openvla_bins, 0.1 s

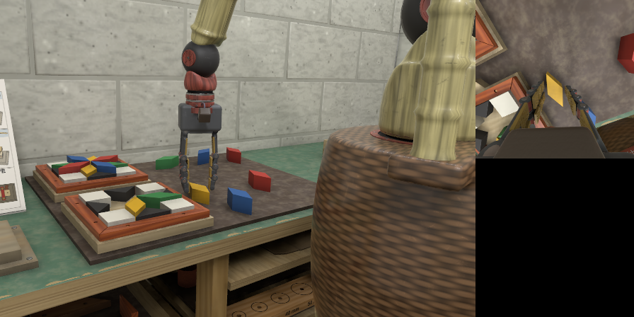R -91 53 933, -4 97 23, 97 -2 25, 47. Base. Camera 1186, 5 -97 -23

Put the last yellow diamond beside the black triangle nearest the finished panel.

128 128 128 128 128 128 91 128 128 128
